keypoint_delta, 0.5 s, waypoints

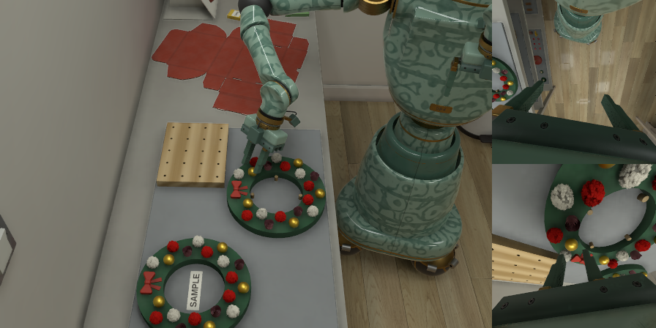R 17 1027 937, -31 90 -29, 69 0 -72, 33. L 522 793 937, 0 100 0, 96 0 -28, 110. Base. Camera 1105, 0 74 67, 100 0 0

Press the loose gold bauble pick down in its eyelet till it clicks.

R502522504500500500500500500 L499501499 B500500500
